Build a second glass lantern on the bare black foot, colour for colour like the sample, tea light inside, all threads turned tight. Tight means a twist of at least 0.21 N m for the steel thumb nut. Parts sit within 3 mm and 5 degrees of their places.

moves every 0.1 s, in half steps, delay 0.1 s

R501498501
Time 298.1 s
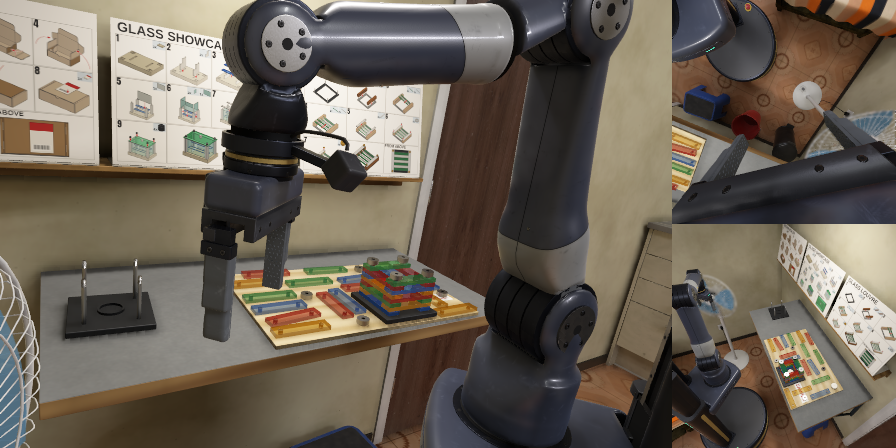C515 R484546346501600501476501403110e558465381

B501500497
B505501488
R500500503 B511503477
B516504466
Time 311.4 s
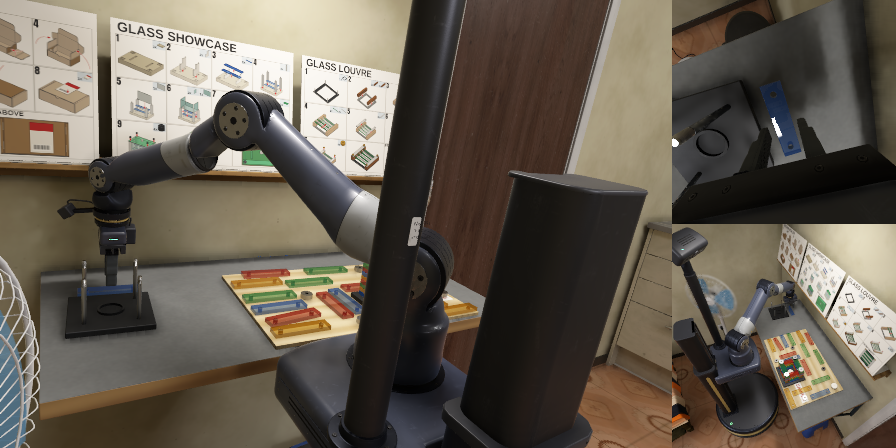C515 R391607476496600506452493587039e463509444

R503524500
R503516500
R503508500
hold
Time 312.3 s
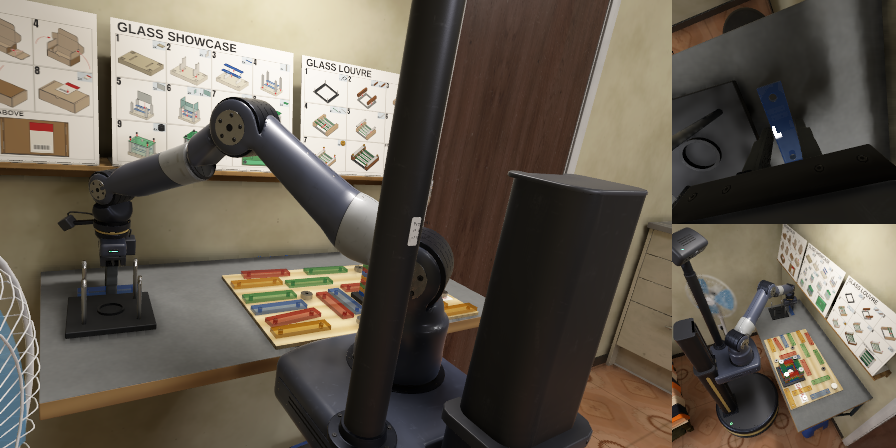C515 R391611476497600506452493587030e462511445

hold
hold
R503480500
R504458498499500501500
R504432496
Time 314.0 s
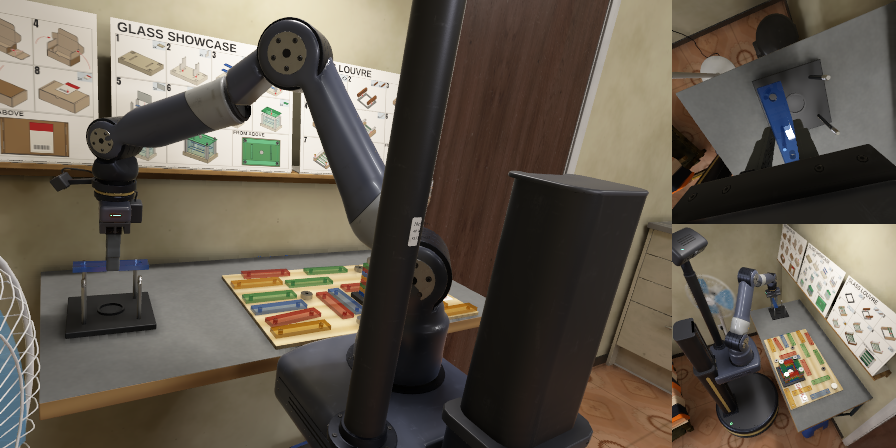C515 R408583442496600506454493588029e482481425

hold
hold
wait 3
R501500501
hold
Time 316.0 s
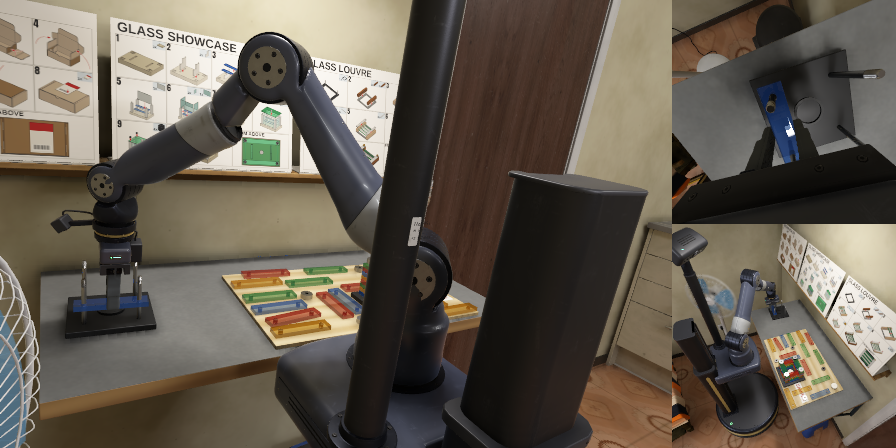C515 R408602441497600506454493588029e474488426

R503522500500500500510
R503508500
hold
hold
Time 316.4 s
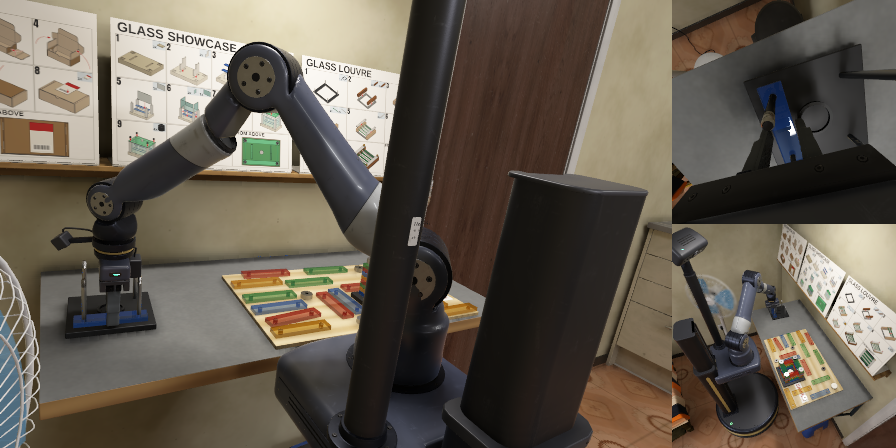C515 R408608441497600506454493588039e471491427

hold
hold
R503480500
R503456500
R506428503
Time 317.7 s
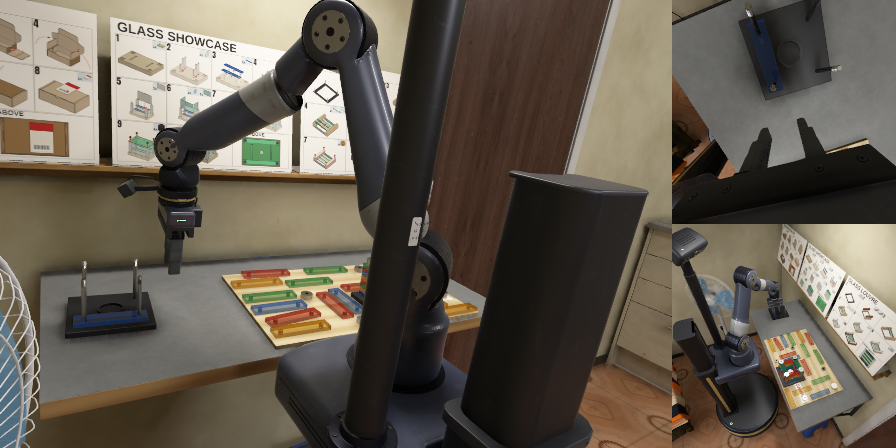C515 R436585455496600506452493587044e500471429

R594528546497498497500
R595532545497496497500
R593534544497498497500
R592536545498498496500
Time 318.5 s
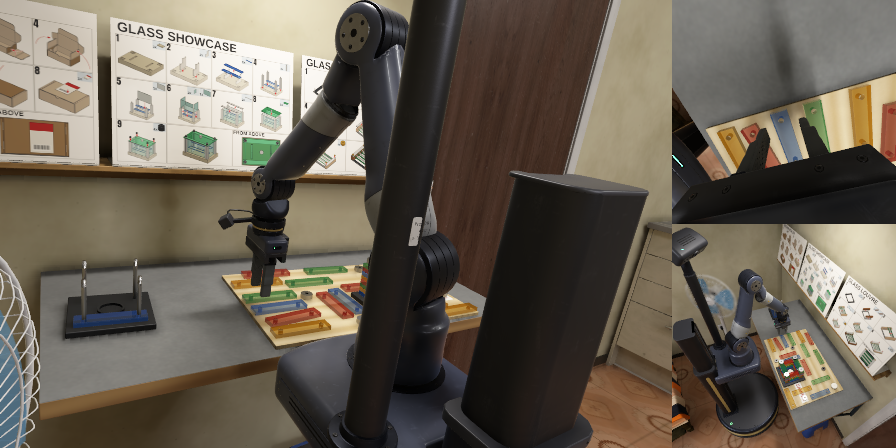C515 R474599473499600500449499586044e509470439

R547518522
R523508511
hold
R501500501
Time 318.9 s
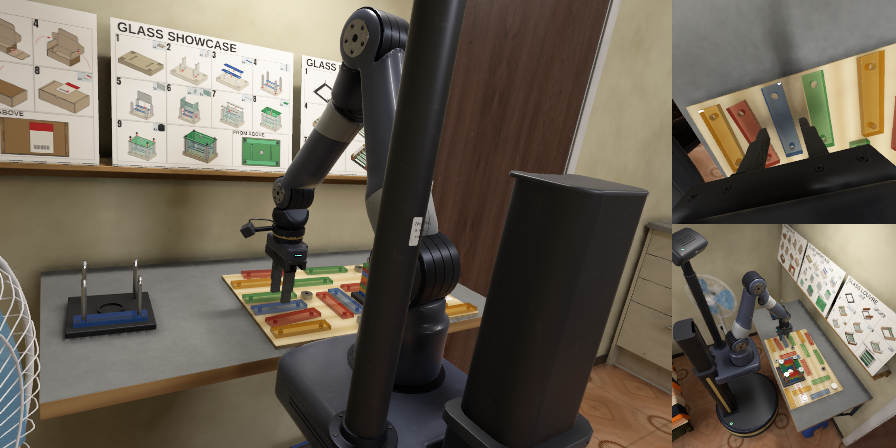C515 R482603477499600500448499586044e511471444

hold
hold
R503510500499498499500
R504520501
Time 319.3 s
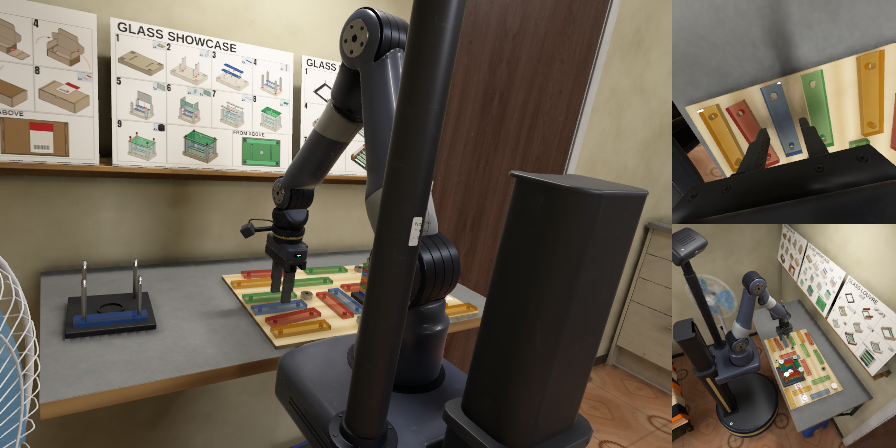C515 R482603477500600500448500586044e511471444

R504518501
R503510500
R501508499
R500510500
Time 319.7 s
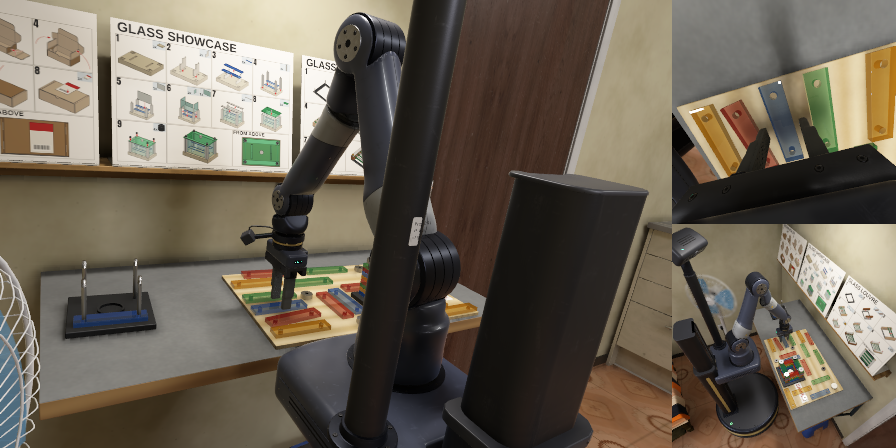C515 R483607477500600500448500585044e509473447

R500510500
R501508501
hold
R501500499
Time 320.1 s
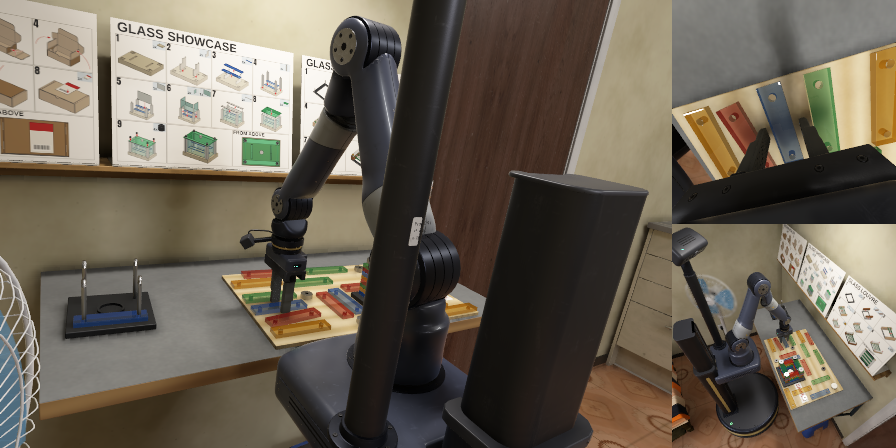C515 R483609477500600500448500585044e507474448

R501498499501500501475
hold
R501500501500500500500
R500500500
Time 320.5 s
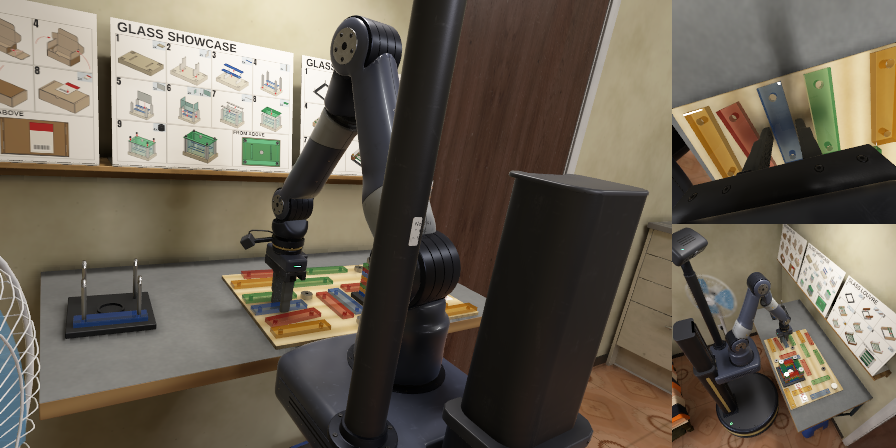C515 R483609477500600500448500585030e508474448

hold
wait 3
R503482500
R499464499
R481454494
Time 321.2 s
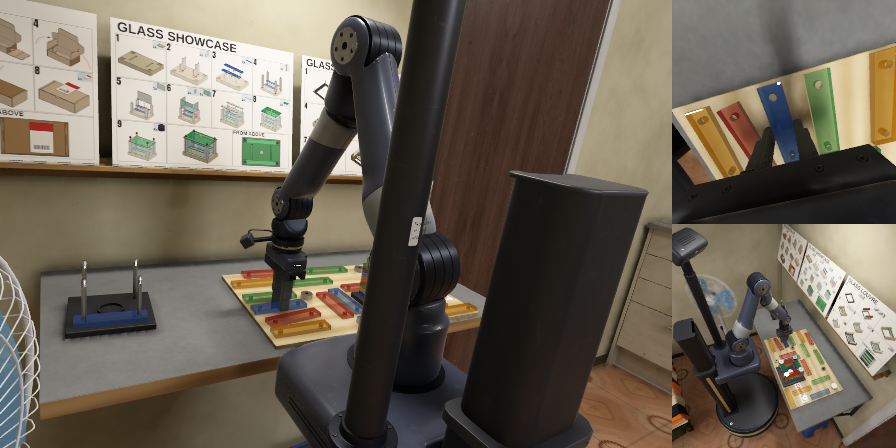C515 R483606477500600500448500585029e510472446

R459450491
R433448487500502500500
R417450483
R409454480499502501500
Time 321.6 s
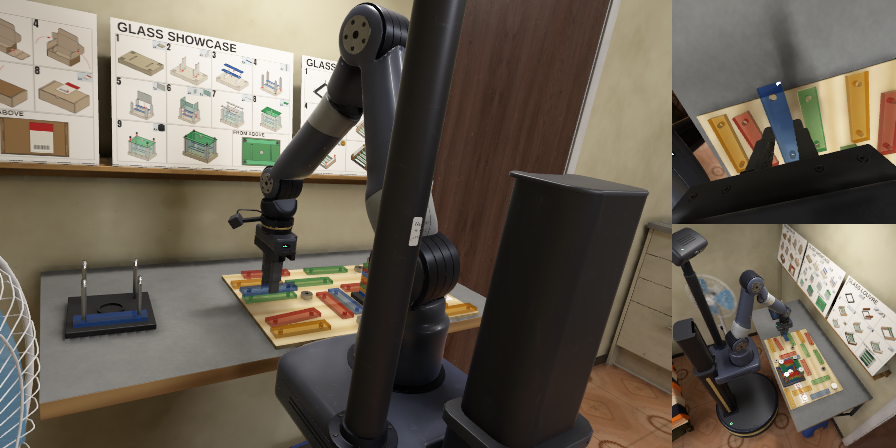C515 R471595475500600500448500586029e509470439

R406458480499502501500
R405460482
R405462482499502501500
R403468481499504501500
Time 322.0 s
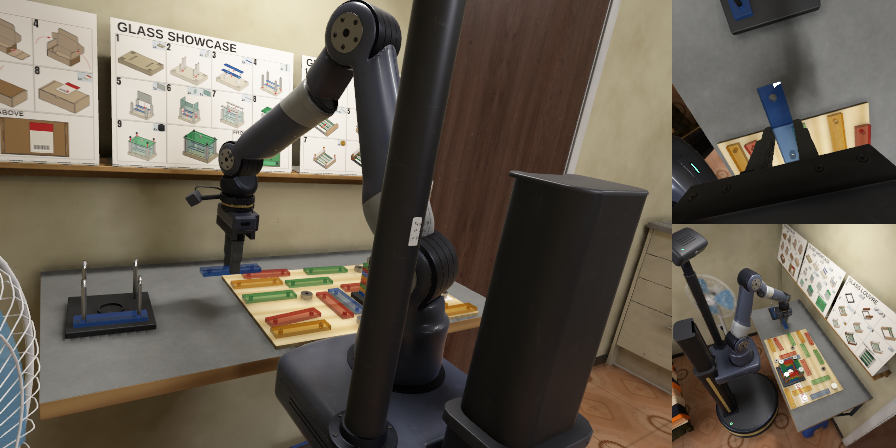C515 R450586471500600500449500586029e503472436

R400472481
R402476479500502500500
R403480481
R402486482500502503500
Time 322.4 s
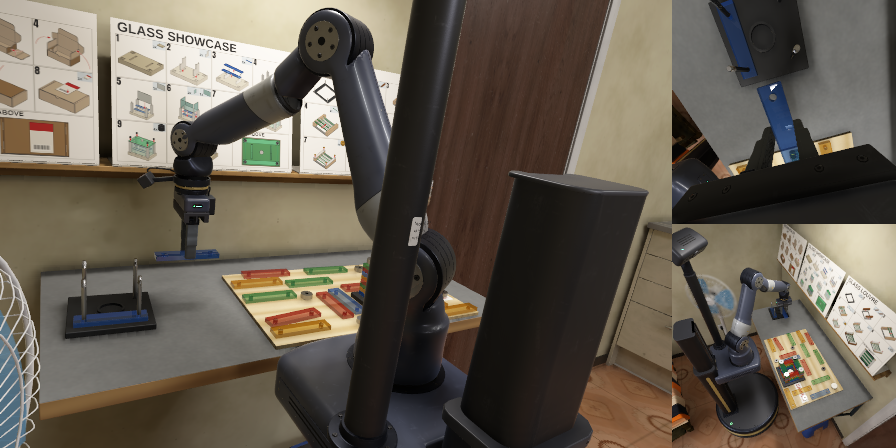C515 R428581467501600500451500587029e491478436

R400492481500504503500
R403502481
R410512482
R430518487
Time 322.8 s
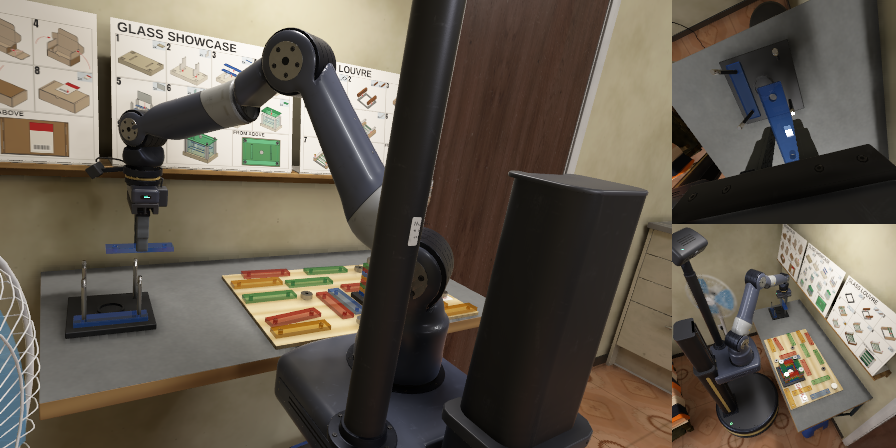C515 R406581463500600500453500588029e477488436

R457516493499502501500
R481508496
hold
hold
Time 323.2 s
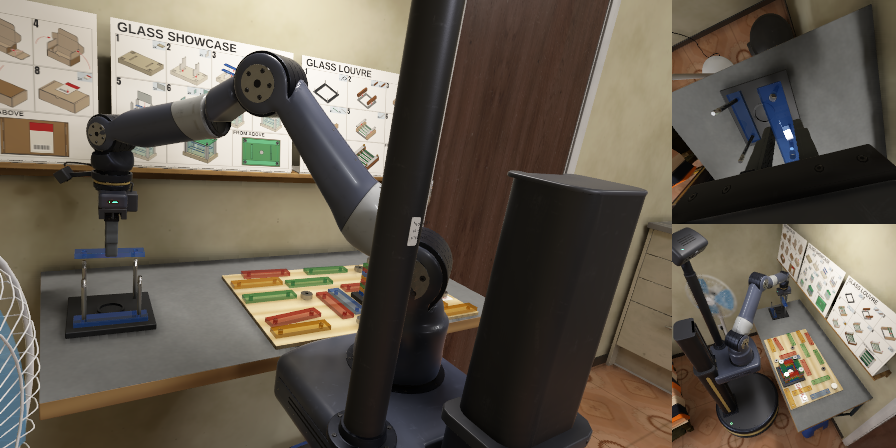C515 R397584462500600499454500589029e472493436

R503498500
hold
R503502500
R504508501
R504512501
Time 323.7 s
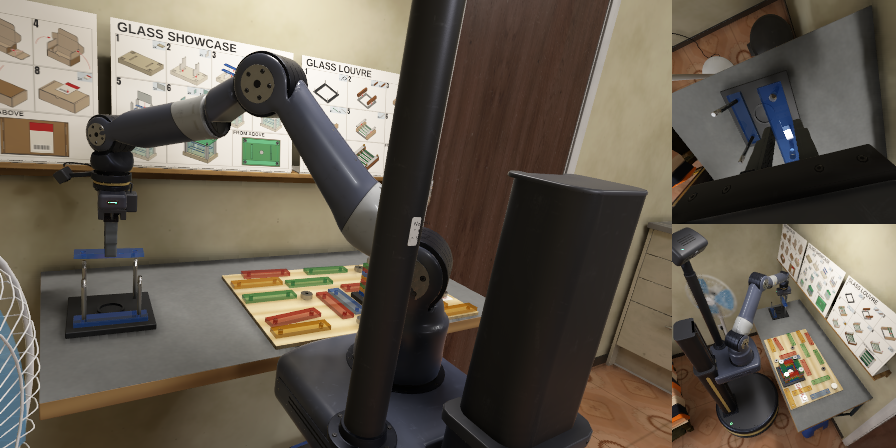C515 R397584462500600499454500589029e472493437

R503514500
R501528499
R501544499
R503554500
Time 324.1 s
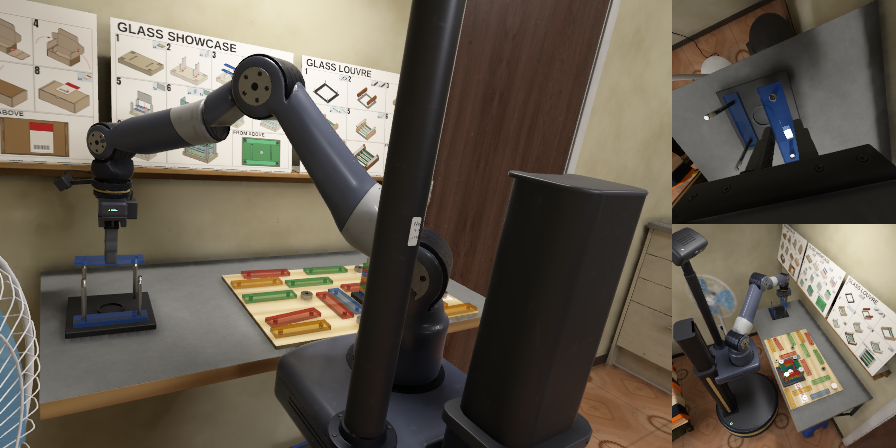C515 R397590462500600499454500589029e470496437

R503558500
R503558500
R503554500
R503538500
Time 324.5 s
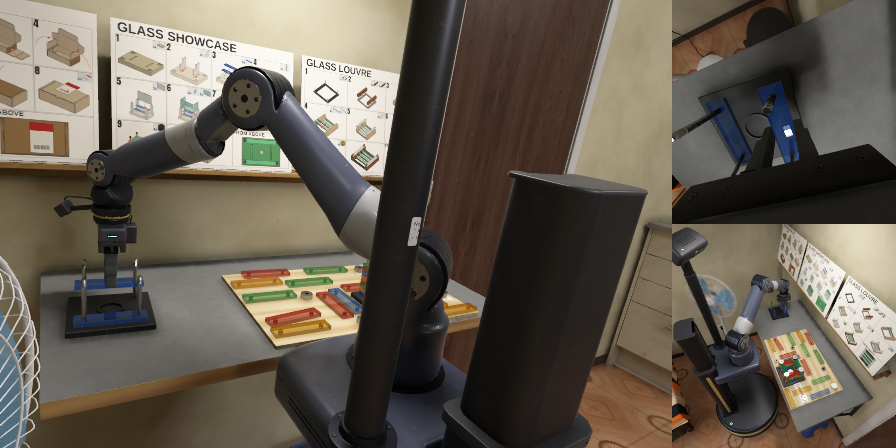C515 R398602462500600499454501589029e467500438

R501522499501500501510
hold
hold
hold
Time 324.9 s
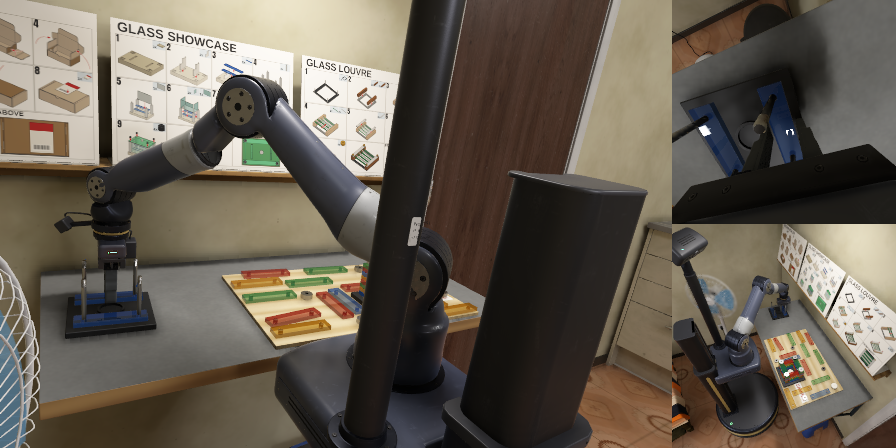C515 R397608462500600500454500589039e465502439

hold
R501498501
hold
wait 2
R503480500
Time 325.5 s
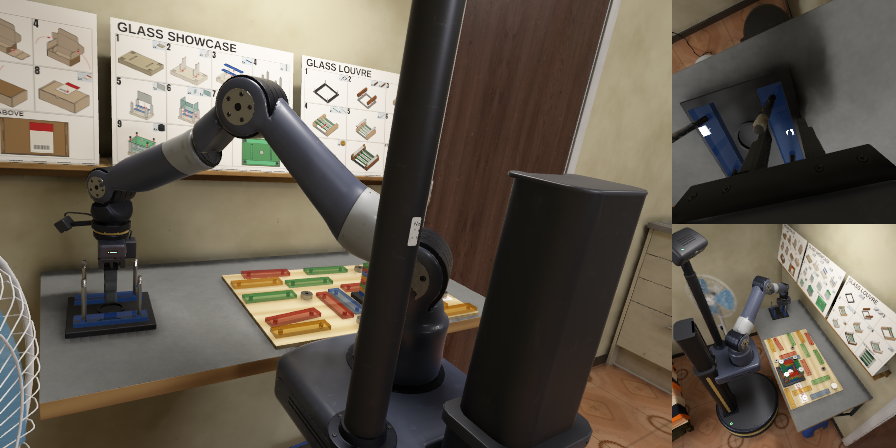C515 R397608462500600500454500589039e465503439

R506456500
R510428504
R519410509500500500505
R538408521
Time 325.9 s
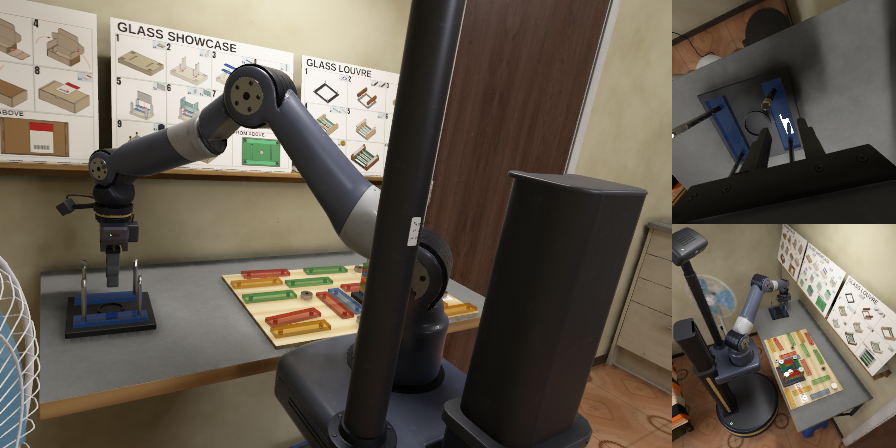C515 R399594463499600500454500589041e471495438

R555420535
R574446547499498499500
R584472554
R588496558501498499500
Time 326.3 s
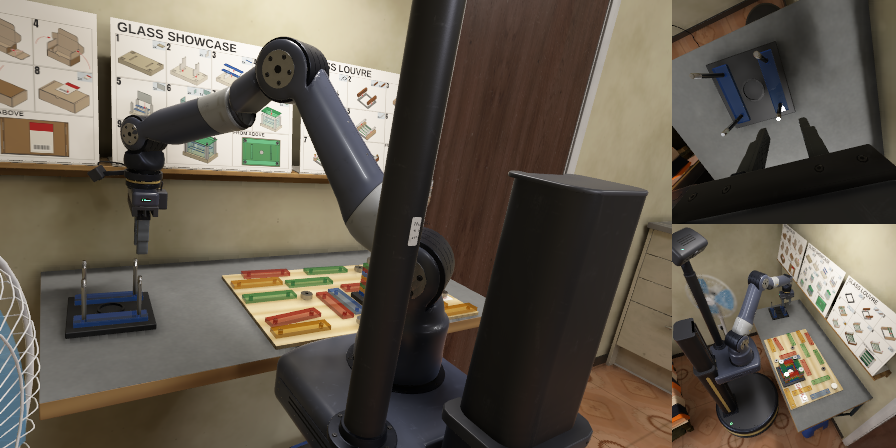C515 R414582472500600499453500588044e483485440

R588510558
R588522558
R588528558500498500500
R587534557
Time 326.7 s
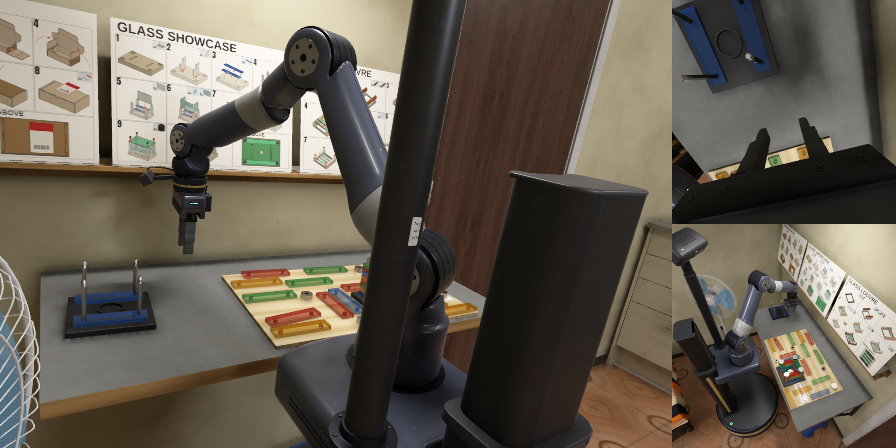C515 R433586485500600500452500588044e492480445

R584536554
R582540555
R582542555501498499500
R581542554
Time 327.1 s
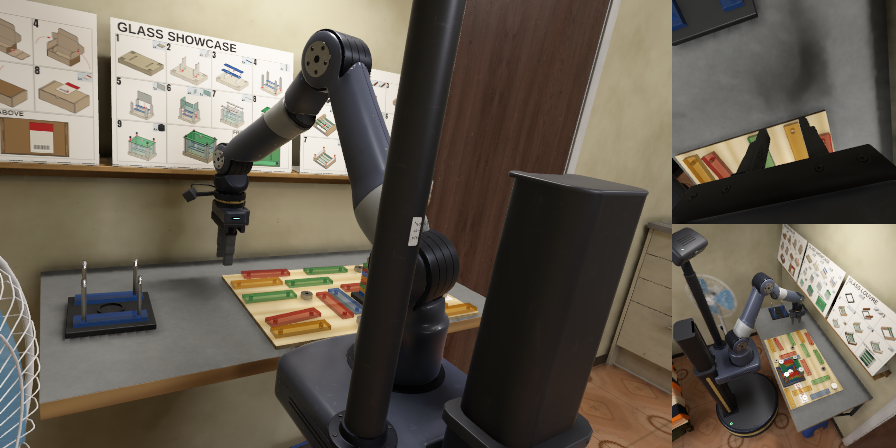C515 R451595497500600500451500587044e497481452

R577540550
R561530538
R543520527
R523508513
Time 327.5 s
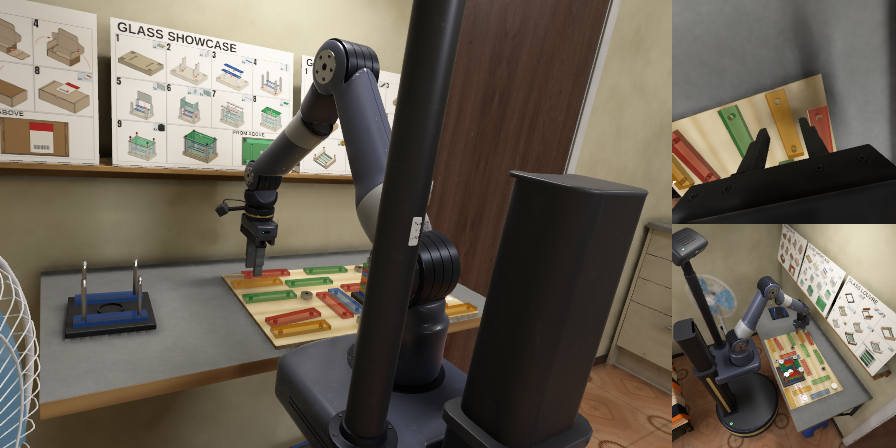C515 R465602506500600500451500587044e501482459

hold
R501498499
hold
R501502499
R500512500500498500500
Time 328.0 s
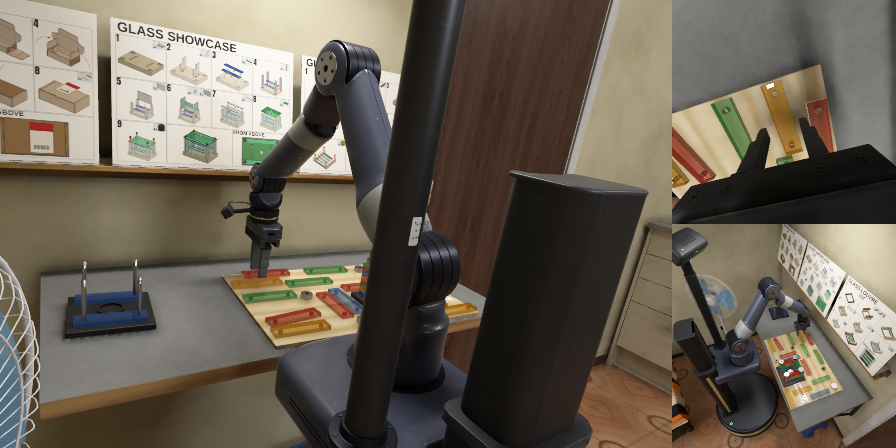C515 R465603506500600500451500587044e501483460

R500522500
R503526500
R503524500
R501518499
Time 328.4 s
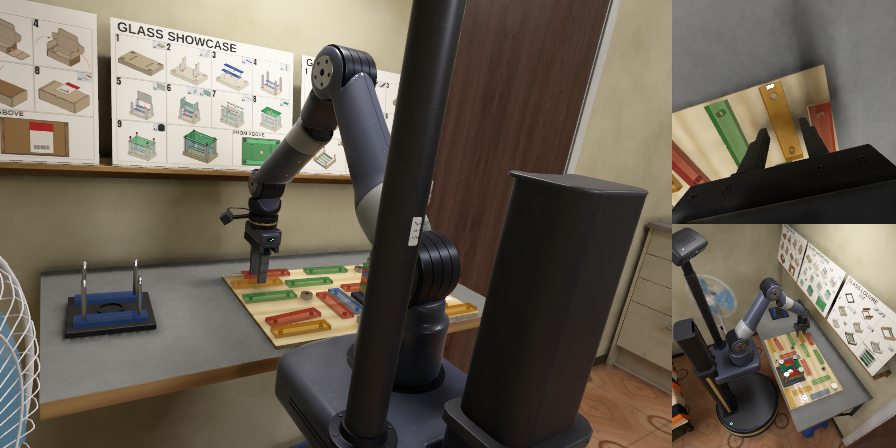C515 R465607506500600500450500586044e500485462

R501510499
hold
hold
R500498500501500501475
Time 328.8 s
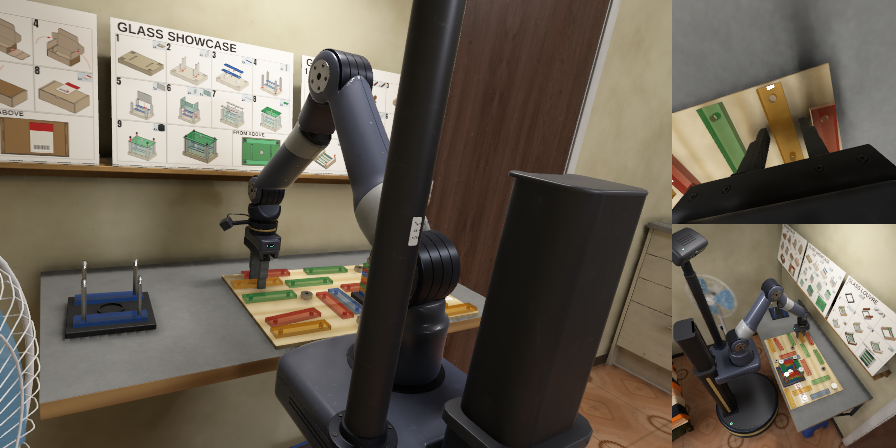C515 R465610506500600500450500587044e499486463

hold
hold
hold
R503498500
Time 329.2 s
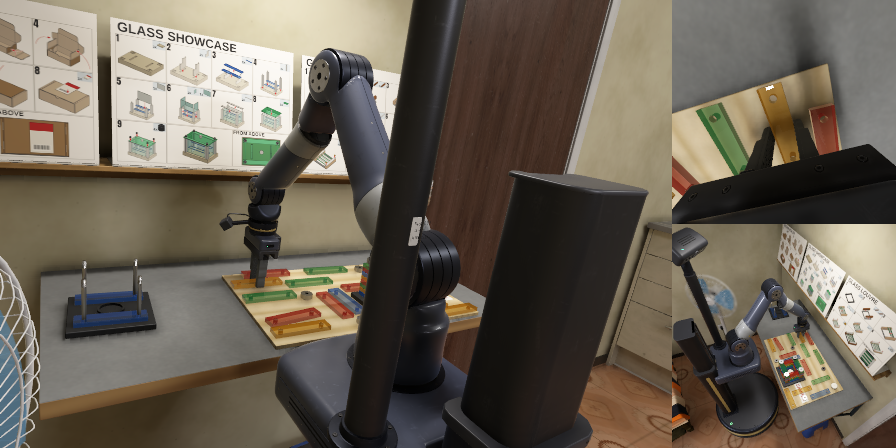C515 R465610506500600500450500587030e499486463

hold
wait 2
R501480499
R498460496500498500500
R485452484500492500500
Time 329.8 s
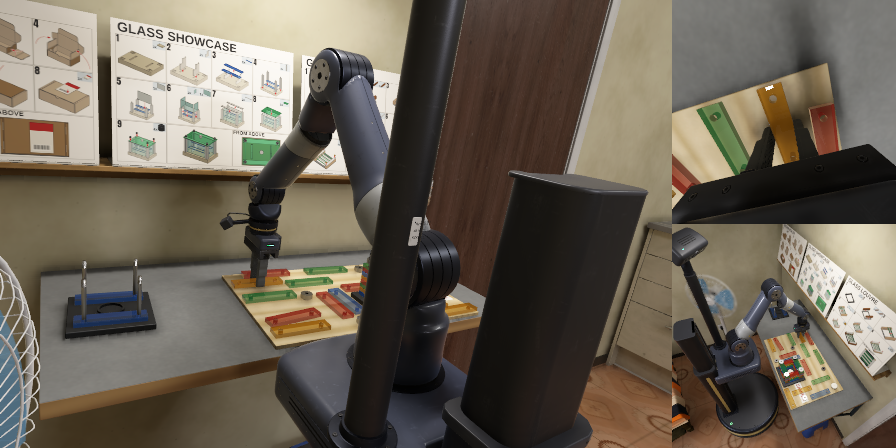C515 R465607506500600500450500586029e500484461

R468452470500486500500
R453454459500474500500
R446460452500466500500
R443464450500464500500
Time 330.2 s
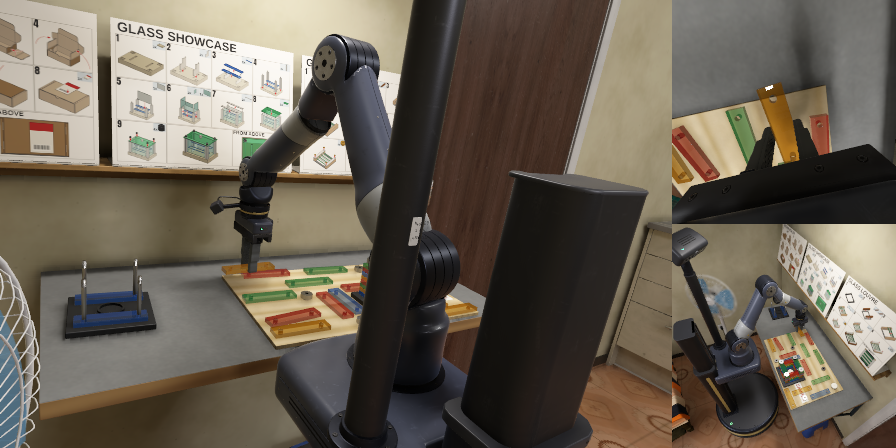C515 R457597499500600501437500578029e499480453

R445466448499464499500
R443468450499464501500
R443470450499462501500
R443472450500462500500
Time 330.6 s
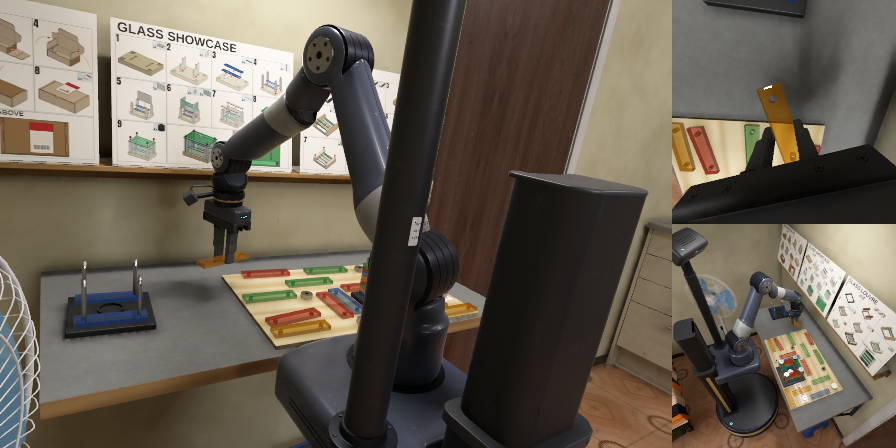C515 R444590488500600500418500557029e496478446

R445476451500464500500
R445478451499464501500
R445478451499464501500
R445478451500462500500
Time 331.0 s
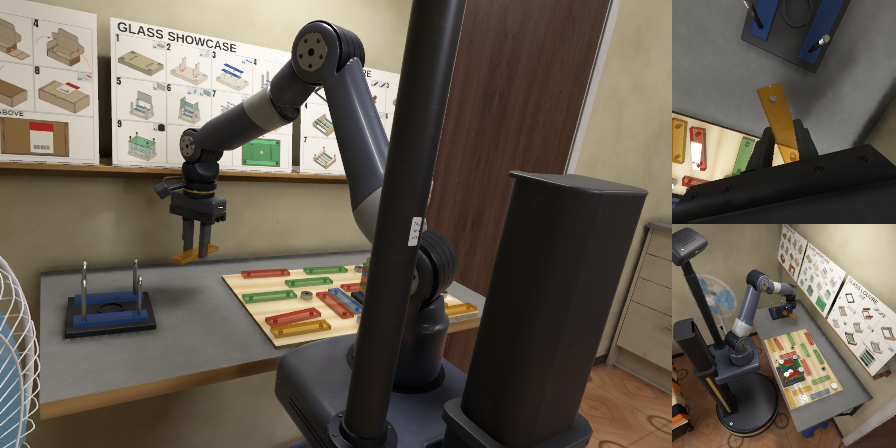C515 R431585477500600500405500532029e491479441

R445482451500462500500
R443484450500464500500
R443486450500464500500
R445490451499462501500
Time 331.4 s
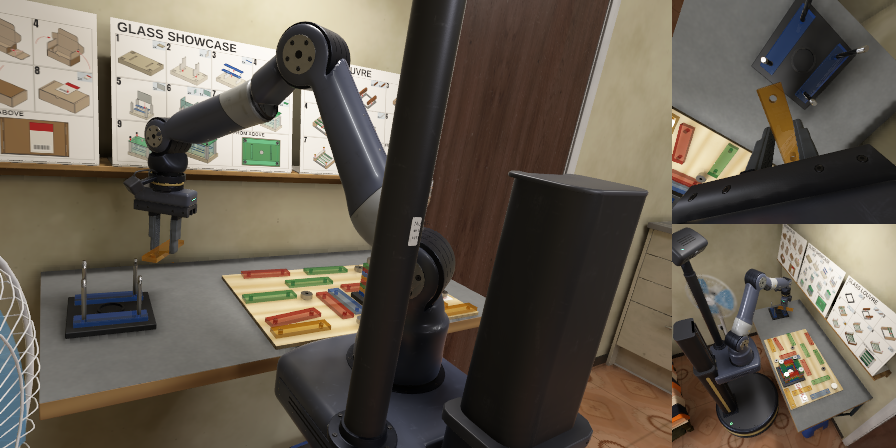C515 R419582468501600500400501507029e487481437

R445494451499462501500
R445496451500464500500
R445500451500464500500
R446506452499464501500
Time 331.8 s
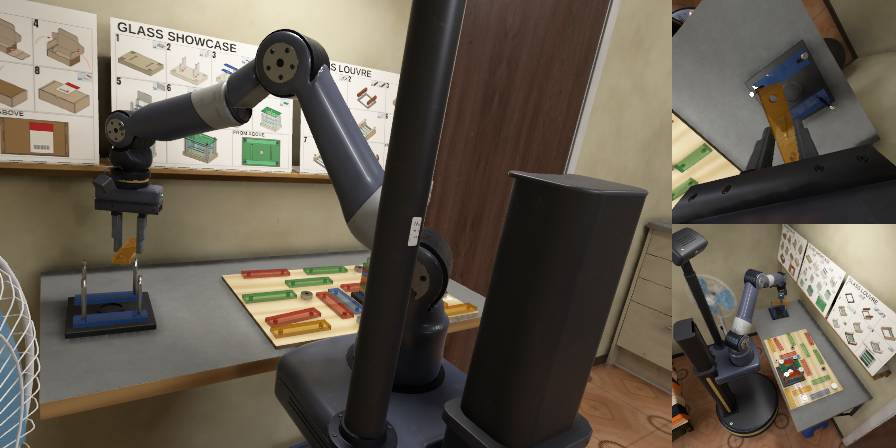C515 R406580457501600500402501478029e479485433

R448512454500466503500
R458516463501476501500
R471514473500486500500
R487508488
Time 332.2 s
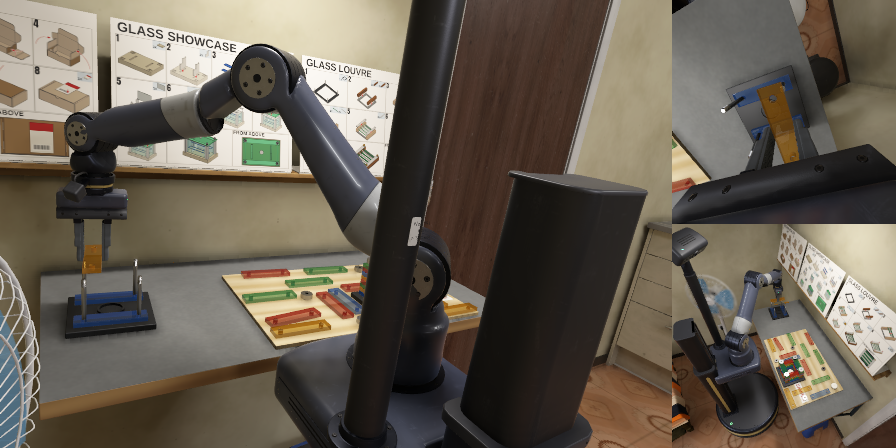C515 R394584447500600500411501455029e470493429

hold
R503498500
hold
hold
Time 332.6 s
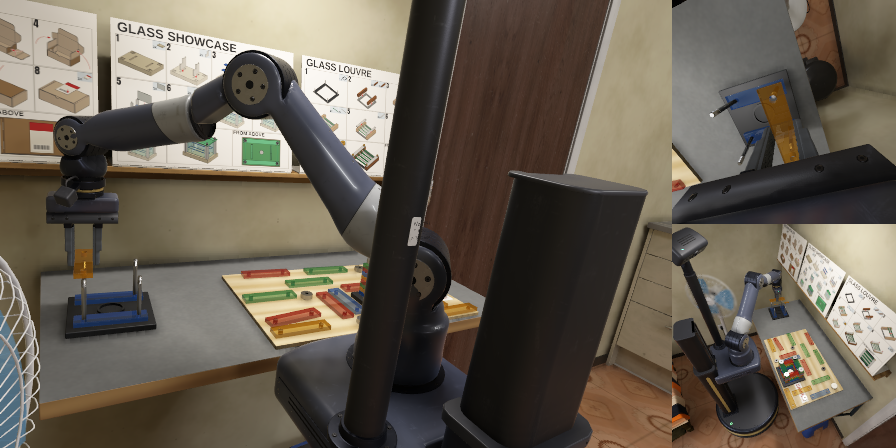C515 R392585446500600500411500454029e469494429

hold
R503502500
R504506498
R504510498
R501514499
R500526500
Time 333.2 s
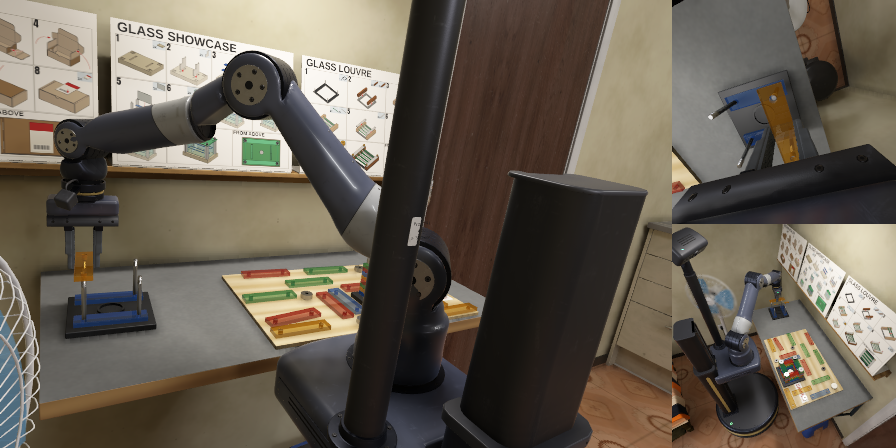C515 R393587446500600500411500454029e469495429

R503538500
R503548500
R503552500
R503552500
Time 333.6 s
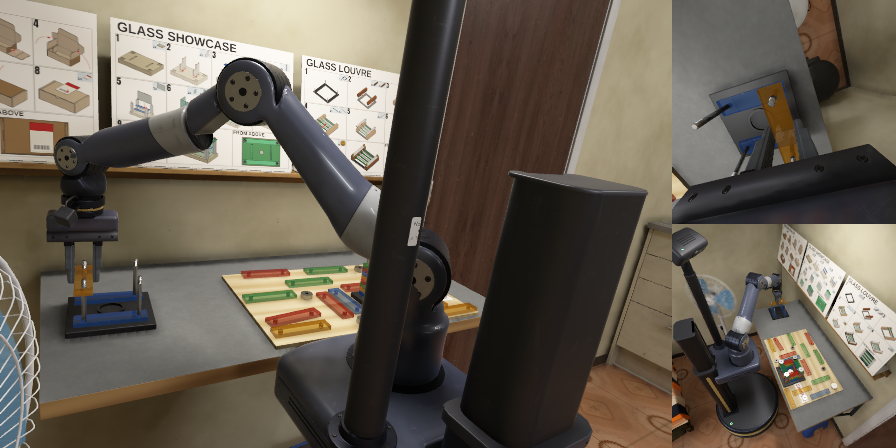C515 R393595446500600500411500454029e467497430

R503548500
R501534499
R500518500501498501510
R503506500
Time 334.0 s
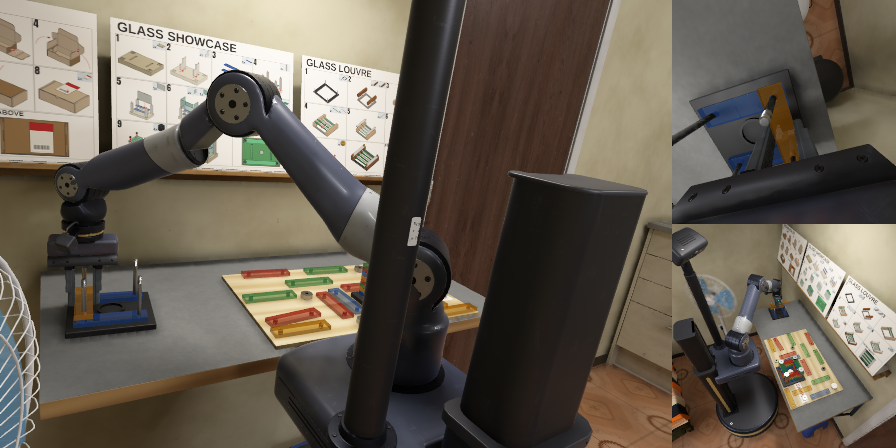C515 R393605446500600500411500454031e463502430

R503502500500500500500
hold
hold
hold
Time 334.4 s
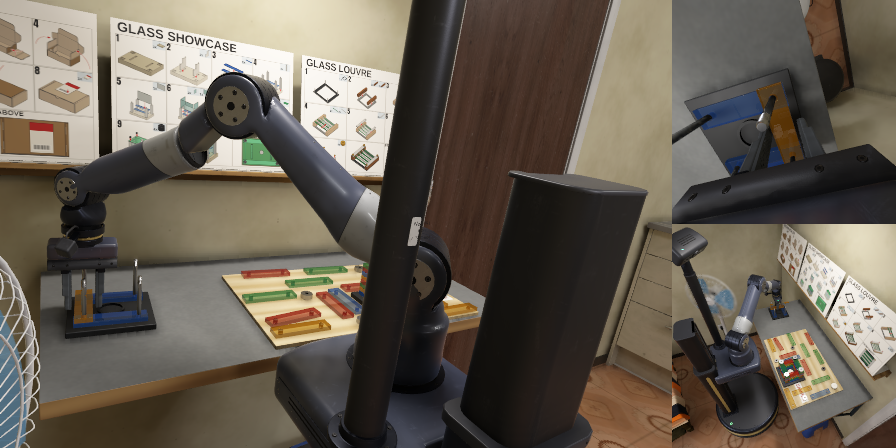C515 R393606446500600500412500453039e463502430

R507480501
R514464505
R539458517
R566462529
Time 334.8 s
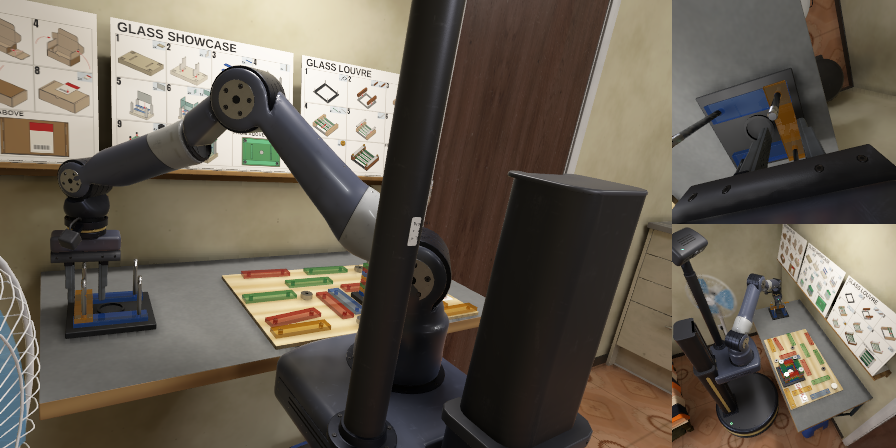C515 R396601447500600500412500453039e467497431

R588464538
R596468541500500500505
R599472543
R601474545
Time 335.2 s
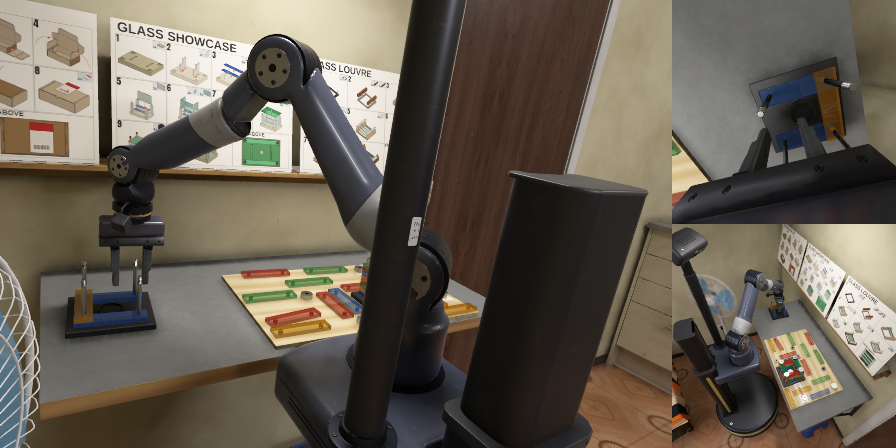C515 R416594456500600500412500453044e481484434

R601476545
R599478543
R598478545
R602478546
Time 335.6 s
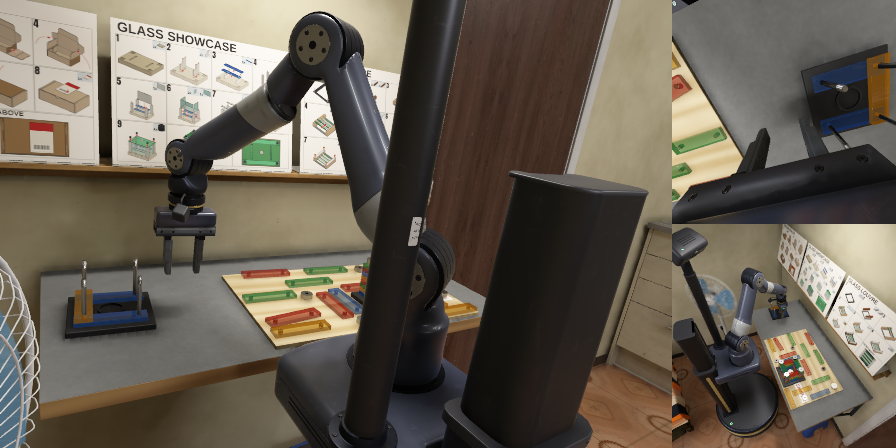C515 R438589466499600500412499453044e496475436

R602480546501498499500
R601482545
R602484546
R602484546
